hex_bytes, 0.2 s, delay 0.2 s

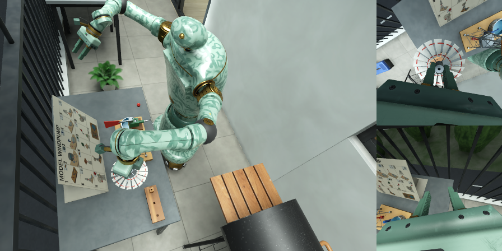R -384 826 871, -53 70 -48, -67 0 75, 43. L -56 770 280, 0 100 0, 35 0 94, 20. Base. Camera 1144, 17 83 53, 98 -20 0

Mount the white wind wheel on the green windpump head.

8008008008008008009AE800800800800800800FEF77F56C8AD
